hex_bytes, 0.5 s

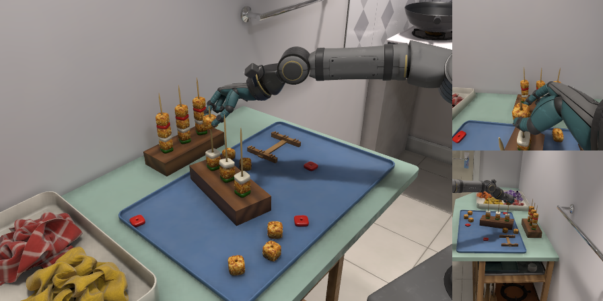R -51 407 822, -61 70 -36, -52 0 86, 13, tips 15 21 104, 16 55 105, 5 38 52. Base. Camera 578, -2 51 86, 100 5 0

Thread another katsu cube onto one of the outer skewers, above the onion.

6388019D5800800800FFF800800800800800800800800800800800800
